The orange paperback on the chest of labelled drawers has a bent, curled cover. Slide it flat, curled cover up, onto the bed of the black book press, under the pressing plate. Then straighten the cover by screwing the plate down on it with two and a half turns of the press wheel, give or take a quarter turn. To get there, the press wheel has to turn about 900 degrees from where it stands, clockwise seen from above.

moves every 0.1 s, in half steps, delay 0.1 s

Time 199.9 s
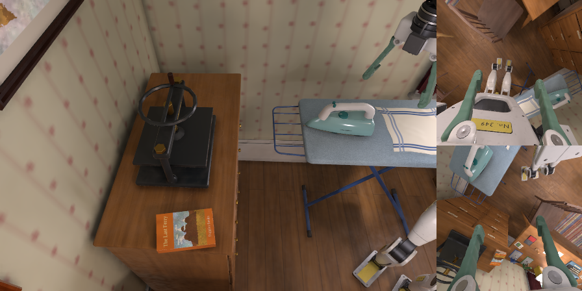C552 R600622380500600500565500424124e641552442 L647627301500600500435500576124e710551260

hold
R493502498500496502500
R484506494500490502500e501496494
R464512486499480506500e493494487
R441518477500466510500
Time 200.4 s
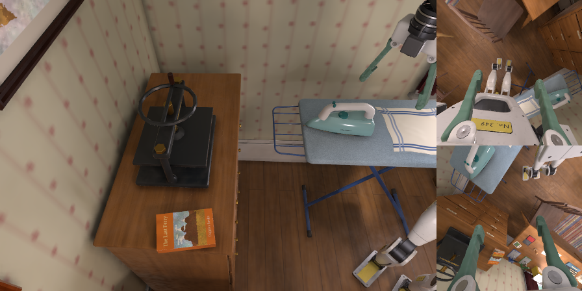C552 R597623379499600500570501428124e640551441 L647627301500600500435500576124e710551260

R421528470501454514500
R407536465502446518500
R401540465503444520500
R400542463505442521500e441514477
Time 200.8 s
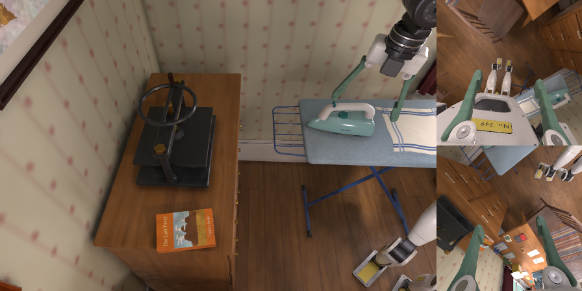C552 R579629372488599500590510458124e632551435 L647627301500600500435500576124e710551260

R400544463508442523500e425528479
R400546463510444522500e427530479
R400550463512444522500e434528473
R400552463514444521500e434532473
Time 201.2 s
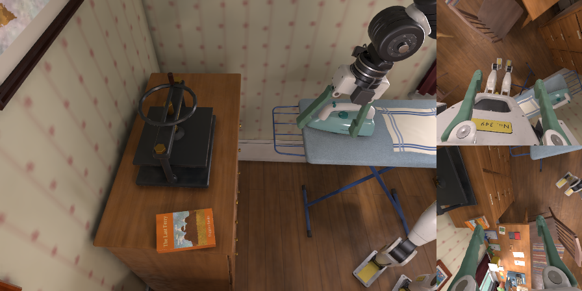C552 R557640364475597498597525501124e617555429 L647627301500600500435500576124e710551260

R402554462515446521500e428544475
R404554462516446523500e436542473
R405558466518448522500e438546472
R405558466520450522500e442544467
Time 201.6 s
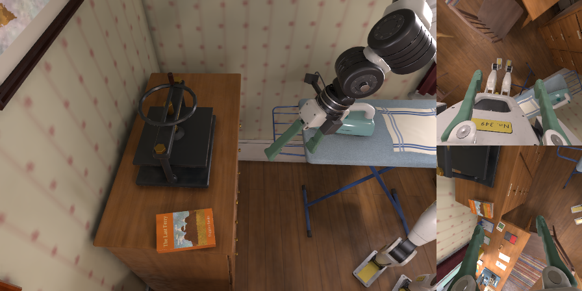C552 R536652355462592497583536544124e602563421 L647627301500600500435500576124e710551260

R407562465522452521500e451536461
R409562465522452521500e451540461
R409562465524452521500e450550463
R409566467524454523500e448562465
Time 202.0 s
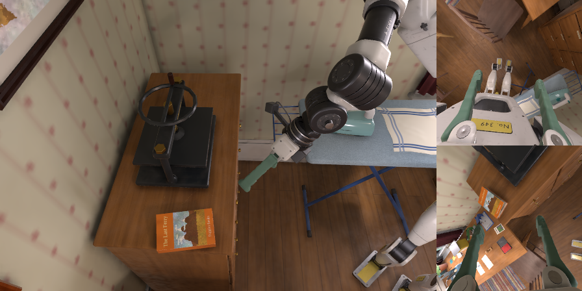C552 R515666348450587496555535576124e590572412 L647627301500600500435500576124e710551260

R411568466524456523500e452564464
R412568468526458520500e456564462
R414568468528460520500e457570461
R414570468528460522500e463570458
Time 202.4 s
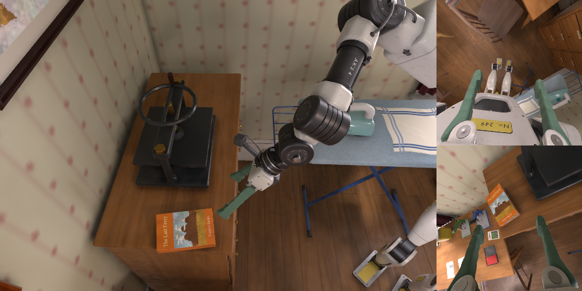C552 R495681340440580495522523595124e580585402 L647627301500600500435500576124e710551260

R421568470528464520500e470570460
R432558474525468519500e471572468
R448544480518476514500e481558482
R469528489511486510500
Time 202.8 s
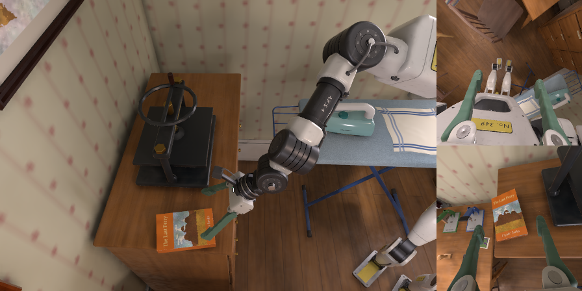C552 R479695334432573494495504600124e573601392 L647627301500600500435500576124e710551260

R484512494506492507500
R495506497
hold
hold
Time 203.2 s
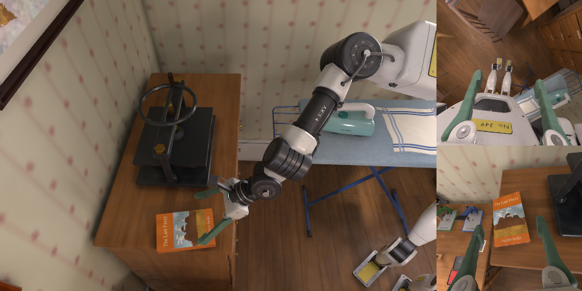C552 R476698333430571493490499599124e571605389 L647627301500600500435500576124e710551260

R498502500
R493514498
R486532493
R477550491
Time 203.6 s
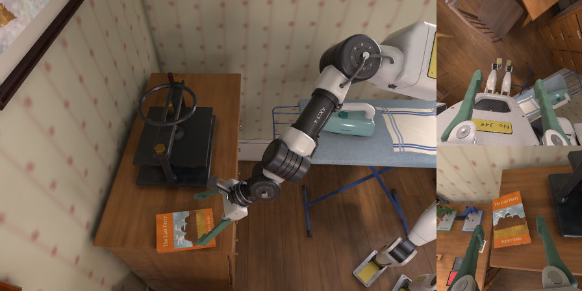C552 R475700333430571493490500599124e571606389 L647627301500600500435500576124e710551260

R471560491500498500500
R471556493
R476544496
R483532498
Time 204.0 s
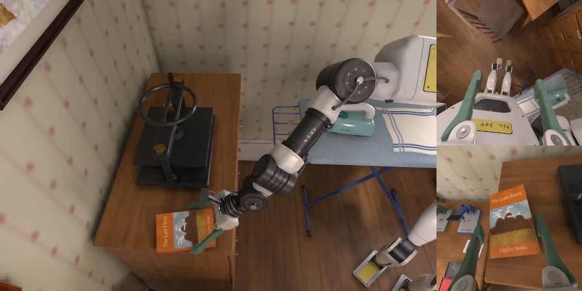C552 R469712331430571493489499599124e570616382 L647628301500600500435500576124e710551260

R487522499
R494510499
R498504500
hold
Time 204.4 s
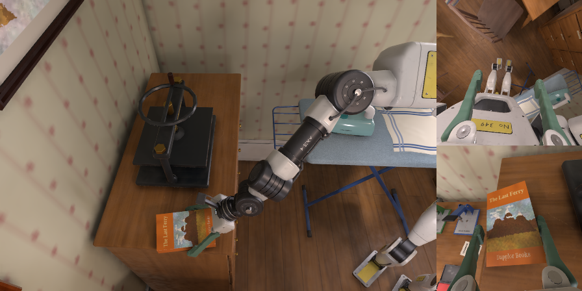C552 R467716331430571493489500599124e569621379 L647627301500600500435500576124e710551260

R500500500500500500460
R500500500500500500460
R500500500500500500460
R500500500500500500460
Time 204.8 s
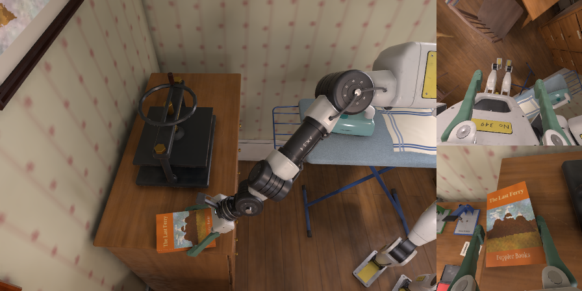C552 R467716331430571492489500599118e569621379 L647627301500600500435500576124e710551260

R500500500500500500490
R500500500500500500490
R500500500500500500490
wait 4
R505492505500502500500
R511482510500504500500
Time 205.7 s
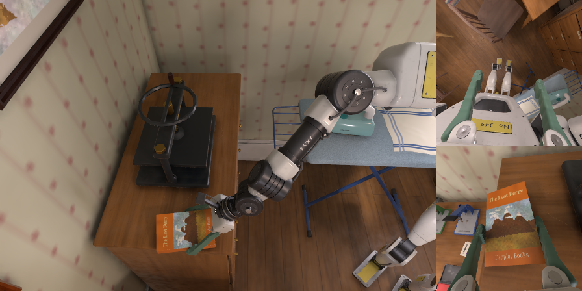C552 R467716331430571492489500599114e569621379 L647627301500600500435500576124e710551260

R520474522500506500500
R531470536500508500500
R545476549500512500500
R554486559500516500500e503472555
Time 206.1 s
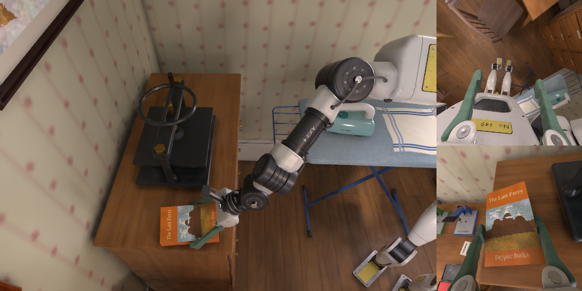C552 R471712335429571496493500600114e569615385 L647628301500600500435500576124e710551260

R551492555500514500500e503480555
R542492543500512498500e504484540
R528494530500510498500
R517496518
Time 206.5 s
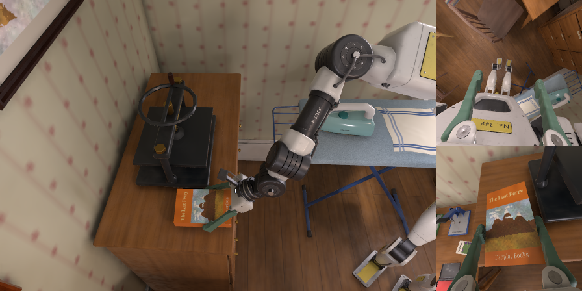C552 R482709347429571502504500600114e570610396 L647627301500600500435500576124e710551260

R508498508502502500500
hold
hold
R502500500
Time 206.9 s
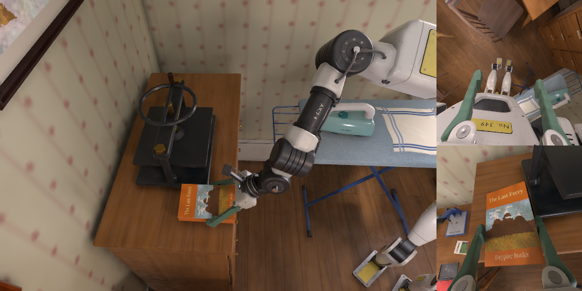C552 R484709350430571504506500600114e570609397 L647627301500600500435500576124e710551260

R503500503
R502498518
R501498537500498502500
R500498560
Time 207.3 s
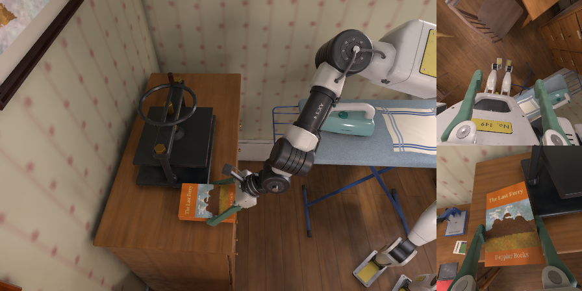C552 R484709351430571505506500600114e571609399 L647628301500600500435500576124e710551260

R500498576
R500500584
R502500584
R502498582e525512584
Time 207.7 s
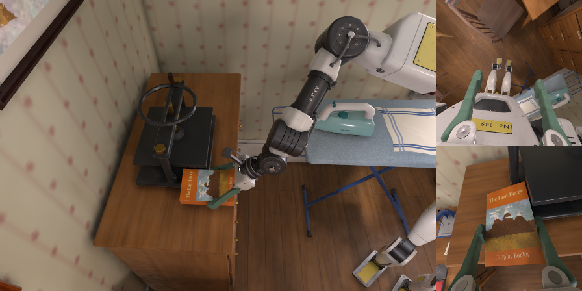C552 R484709367429571504505500600114e573609414 L647627301500600500435500576124e710551260

R502498584500500500500
R500498582
R497498581
R495498571
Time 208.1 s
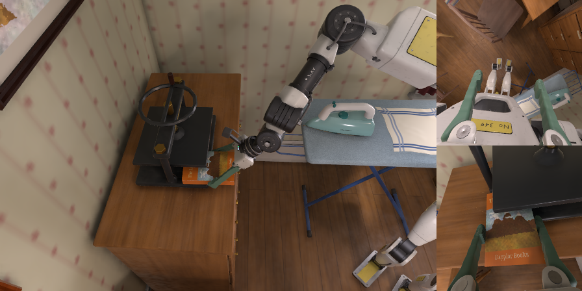C552 R484709385429571504505500600114e579612432 L647628301500600500435500576124e710551259

R491500564
R488500561
R486498559
R486500553
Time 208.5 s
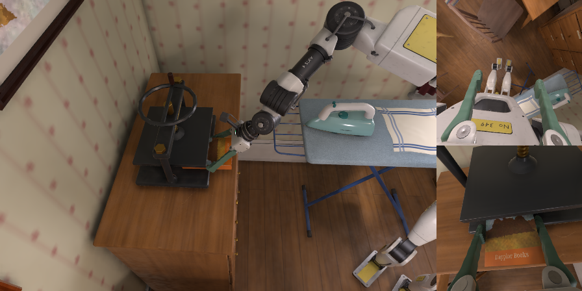C552 R482709400429571504505500600114e584616444 L647627301500600500435500576124e710551260

R489502546e517526529
R493504531
R494506518500500500510
hold
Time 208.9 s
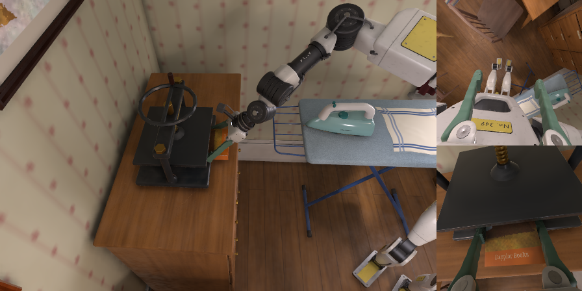C552 R479709410429570503505500600114e588621450 L647628301500600500435500576124e710551260

R500504502
hold
hold
R500500500
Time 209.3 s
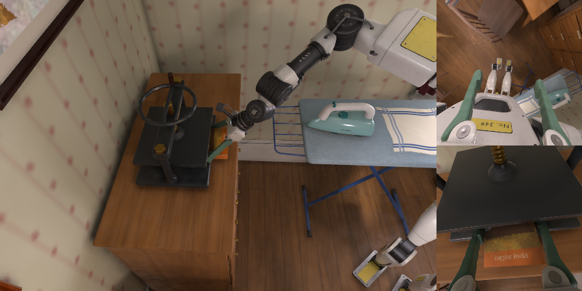C552 R479710411429570504505500600124e588621450 L647627301500600500435500576124e710551260

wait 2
R520500499
R543500498
R565498494
R580498491500500500495e553592557
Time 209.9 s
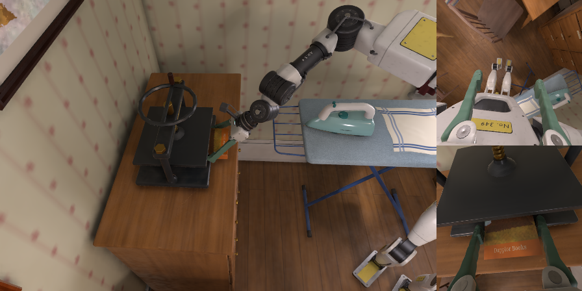C552 R484710411429571504505500600124e591625454 L647628301500600500435500576124e710551260

R582498488500500502500e557602546
R574498492501502506471e554590536
R546496493500502516500e555576530
R518496498502504526464e551562524
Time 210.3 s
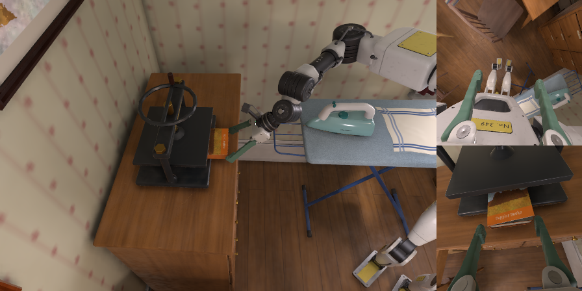C552 R501709409427569504505500600111e604647465 L647627301500600500435500576124e710551260

R505498503503504528500e550554519
R499498502502502524500e545544516
R499498504500502518500e534528512
R500498502501502512500
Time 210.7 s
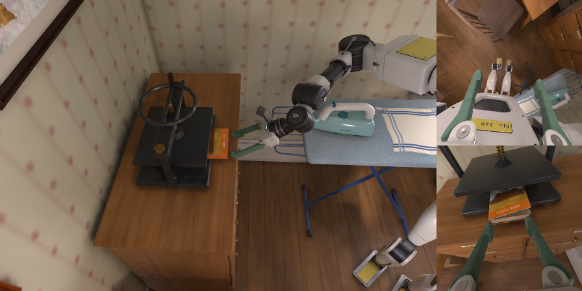C552 R503709409416554506507499600075e614659469 L647627301500600500435500576124e710551260

hold
hold
R498500500498500500480
hold
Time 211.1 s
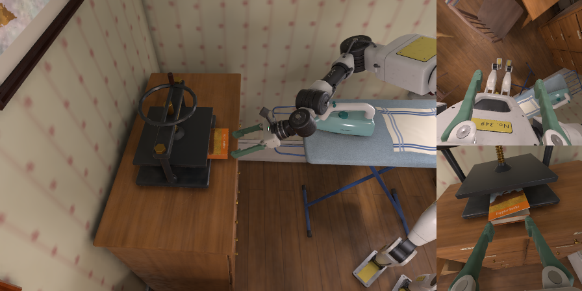C552 R503708409414550507508499600075e616659470 L647627301500600500435500576124e710551260

R500500500
hold
hold
hold
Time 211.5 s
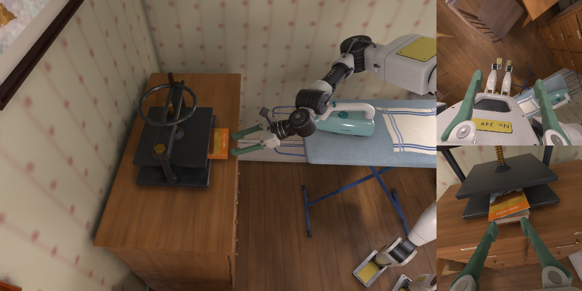C552 R503708409414550507508500600055e616660470 L647627301500600500435500576124e710551260

R494500501
R482500502
R466500502
R447500503
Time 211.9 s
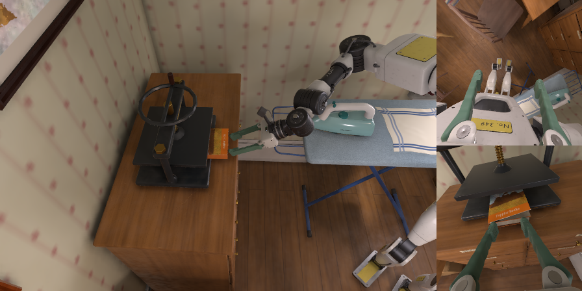C552 R500709409414550507508500600055e615659470 L647627301500600500435500576124e710551260

R433500504e455474476
R429500505e453468475
R434500506e454468472
R444500508
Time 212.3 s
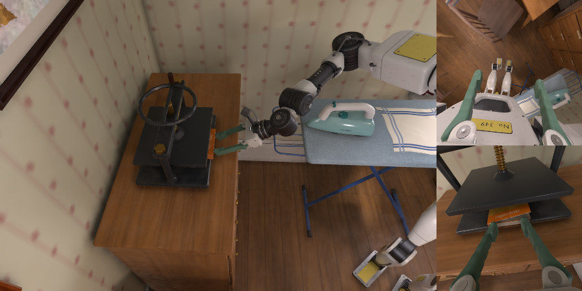C552 R486708410413550507508500600055e605653465 L647628301500600500435500576124e710551260

R452500506
R462500503e491532482
R470500503
R480502501
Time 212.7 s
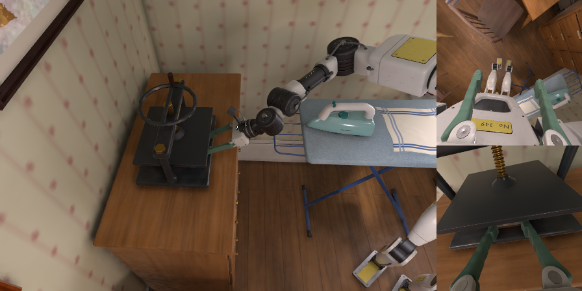C552 R476708411414550507508500600055e600654460 L647627301500600500435500576124e710551260

hold
hold
hold
R520498499
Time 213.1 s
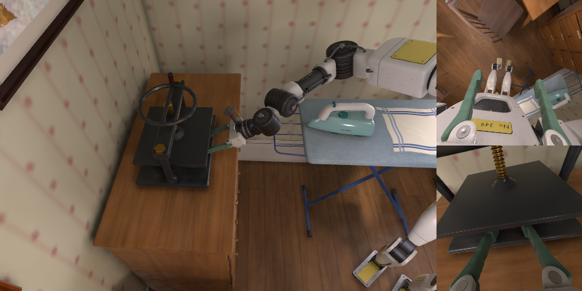C552 R475708411414550507508500600055e599656458 L647627301500600500435500576124e710551260

R541494498500500500497e518482524
R554488495500500500497e533512525
R561484495e541530525
R553470497500500498491
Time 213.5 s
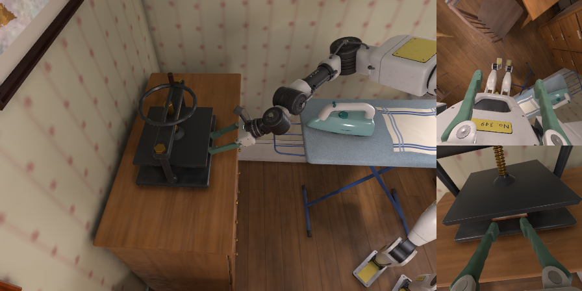C552 R484707410414550507508500600052e603655462 L647627301500600500435500576124e710551260

R533446494501500496500
R511420487501502496485
R494404483501502494500
R484402485500502492480
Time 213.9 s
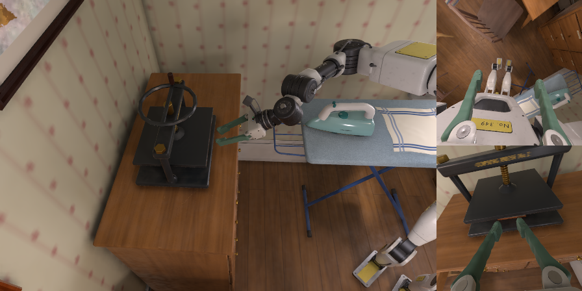C552 R490693408415552506508500600031e607658464 L647627301500600500435500576124e710551260

R485414491499504494500
R490428494499504494500
R491436496501502494491
R487432497501502494500e483362482
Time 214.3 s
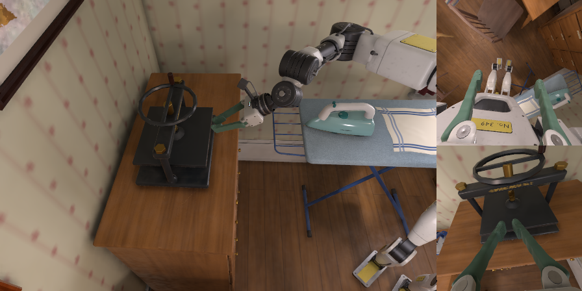C552 R487675406417555508509500600014e597639460 L647627301500600500435500576124e710551260

R482430494499500494500e487376474
R473430490500500490495e486386460
R455426495499500486500
R440436492498500482500
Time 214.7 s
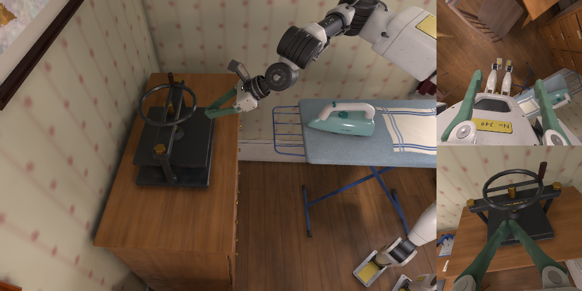C552 R482660404421560508510500599000e593612454 L647627301500600500435500576124e709551260

R431450496498500482500
R429464497498500484500e470428402
R436488499499500486500
R447512503499500488500
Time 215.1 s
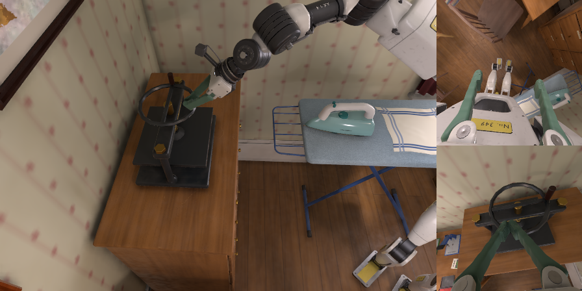C552 R467650403429570507510500599000e587592435 L647627301500600500435500576124e709551260

R456536507500500492500
R463548507499500494500
R473544507499500496500
R481530505500500498500
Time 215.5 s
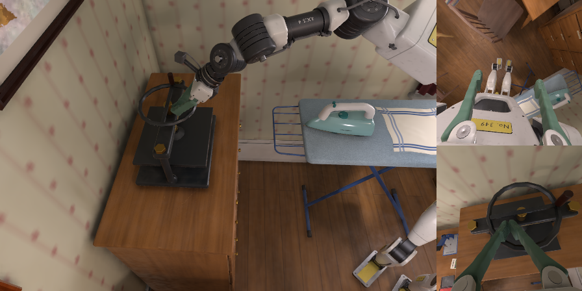C552 R458658404435576507510500599000e580593420 L647628301500600500435500576124e709551260

R493516504
hold
R500500502
hold
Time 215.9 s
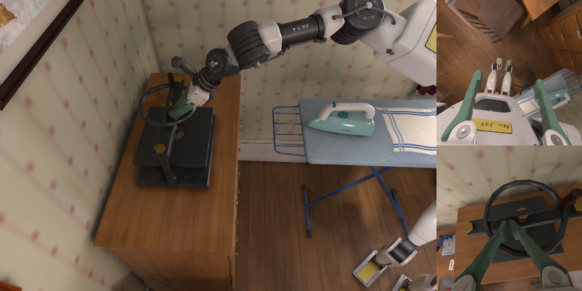C552 R456661404435576507510500599000e578595418 L647627301500600500435500576124e709551260

R498500499
R490502492
R480502486500500502500
R458500488501500506500
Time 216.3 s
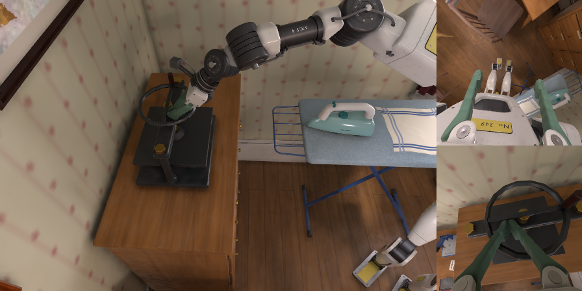C552 R455661403435576507510500599000e578596416 L647627301500600500435500576124e709551260

R436500489502500510500
R419502506501500512500
R421506530501500512500
R437506555501500514500
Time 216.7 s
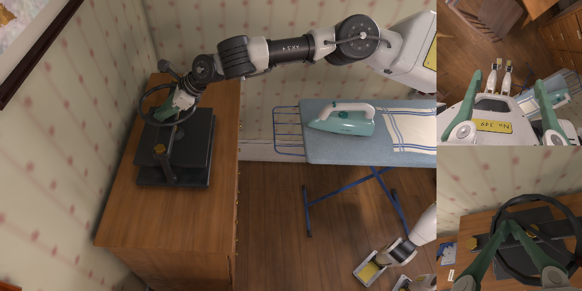C552 R443661403431572507511500599000e573603404 L648627300500600500435500576124e709551260

R458504572503500512500
R486502584501500506500
R506506593
R531512593499502496500
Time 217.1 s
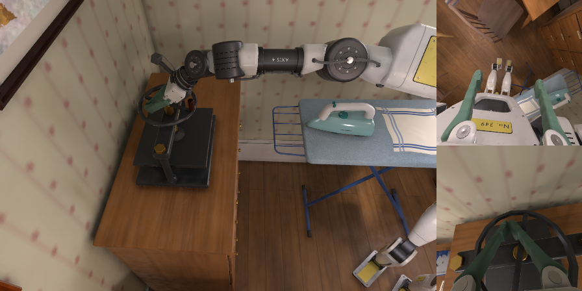C552 R436660413426567507510500600000e570613400 L648628300500600500435500576124e710551260

R553518580497502488500
R565518554497500486500
R575518527499500486500
R578516499499500486500
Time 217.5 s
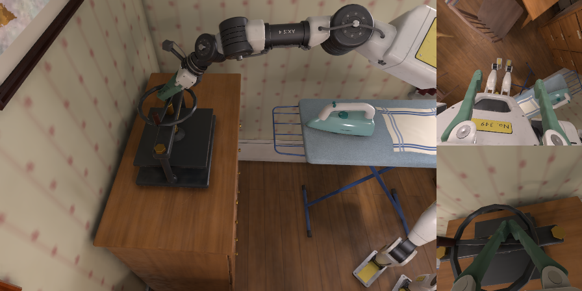C552 R446660425431572507511500599000e575604417 L647628301500600500435500576124e709551260

R580514472499498488500
R566508449500498492500
R544504427501498494500
R509498420
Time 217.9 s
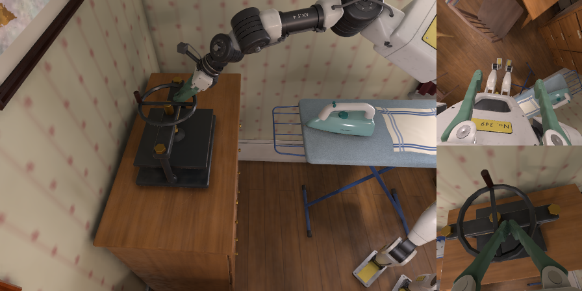C552 R459661419435576507512500599000e582596428 L648627301500600500435500576124e709551260

R482500418
R459500417500494502500
R437498427499494506500
R425500455500498510500
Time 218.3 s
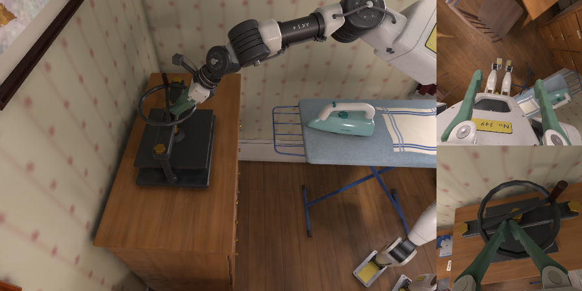C552 R455661406435576507511500599000e579595418 L648627302500600500435500576124e709551260

R418500483501498512500
R419504514501496514500
R426510543503498514500
R451512568502500510500
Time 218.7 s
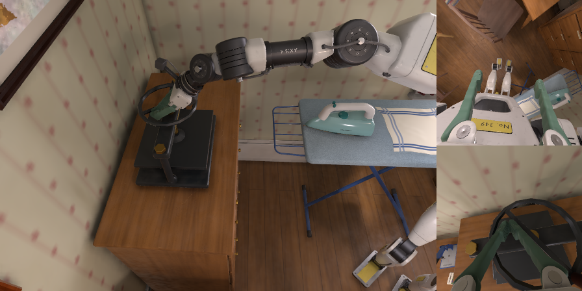C552 R440660404429570507510500599000e572604403 L648627300500600500435500576124e710551260

R476510580501500506500
R502506590500502502500
R526512599499502496500
R549516583498500492500
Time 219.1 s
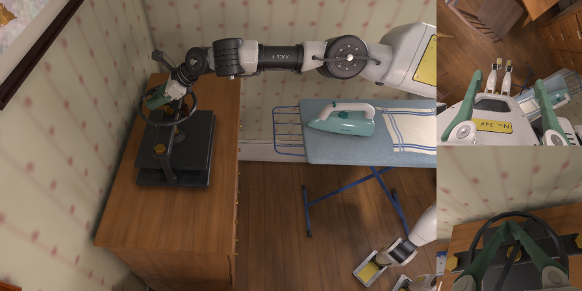C552 R437660416427568508510499599000e570612402 L647628300500600500435500576124e710551260

R567520562497500488500e535456601
R575518529497500486500e539460591
R581518503498500484500
R578514475501500485500
